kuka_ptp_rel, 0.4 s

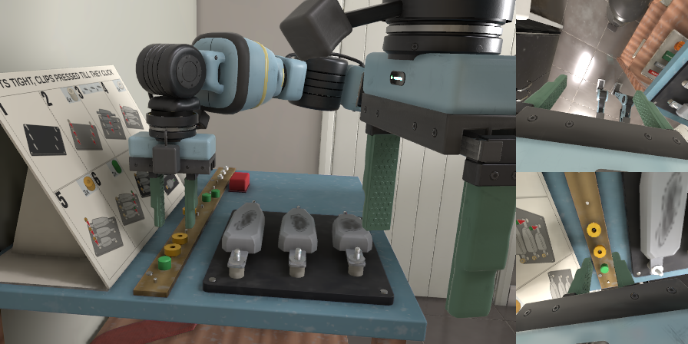R joints 133 22 -93 62 96 -94 -36, 654 -171 66, -1 0 -100, -97 24 1, 34. L joints 146 43 -86 103 109 -104 63, 493 207 183, 0 0 -100, 0 -100 0, 110. Torso joints 276. Base. Camera 640 464 303, -16 -95 -25, -99 15 3

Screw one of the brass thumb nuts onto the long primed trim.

R: PTP_REL {A1 -0.32, A2 -0.35, A3 -0.06, A4 -0.96, A5 -0.29, A6 0.32, A7 -0.62}
L: PTP_REL {A1 0.37, A2 -0.10, A3 0.17, A4 -0.28, A5 0.22, A6 -0.32, A7 -0.06}
SET_torso({t1 -3.2})
